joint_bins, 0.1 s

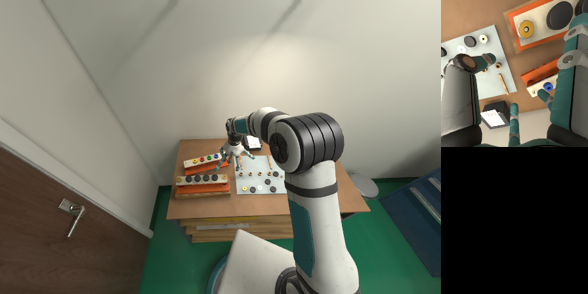R joints -38 37 94 0 48 -6, 512 356 1027, 0 0 -100, 72 69 0, 102, tips 0 -63 147, 112 -36 130, 33 46 147, -34 46 147, -110 -36 132. Torso joints 796. Base. Camera 14 219 1738, 60 25 -76, 39 -92 0

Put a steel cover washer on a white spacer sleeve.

134 123 139 128 122 119 135 128 130 128 128 128 128 126 126 128 129 126 128 128 128 128 128 128 128 128
